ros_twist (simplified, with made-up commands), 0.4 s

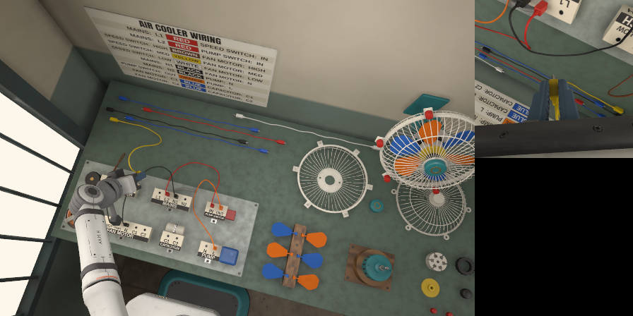R 530 235 155, 55 -23 -80, -27 86 -43, 11. Base. Camera 359 -116 1255, 26 6 -96, 24 -97 0

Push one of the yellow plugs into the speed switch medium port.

twist: {linear: {x: -0.094, y: 0.142, z: -0.003}, angular: {x: 0.64, y: -0.11, z: -0.24}}
gripper: {position: 0.000}
cmd_vel: {linear: {x: 0.000, y: 0.000}, angular: {z: 0.000}}
